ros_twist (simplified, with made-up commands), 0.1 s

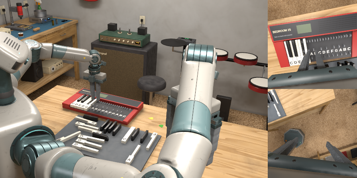R 387 -479 1273, 0 0 -100, 0 -100 0, 128. L 669 457 942, 0 0 -100, 44 -90 0, 23. Base. Camera -162 -900 1776, 57 69 -44, 78 -63 2

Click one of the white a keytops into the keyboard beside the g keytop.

right_twist: {linear: {x: 0.000, y: 0.000, z: 0.000}, angular: {x: 0.00, y: 0.00, z: 0.00}}
right_gripper: {position: 0.128}
left_twist: {linear: {x: -0.042, y: -0.232, z: 0.005}, angular: {x: 0.00, y: 0.00, z: 0.00}}
left_gripper: {position: 0.023}
cmd_vel: {linear: {x: 0.000, y: 0.000}, angular: {z: 0.00}}
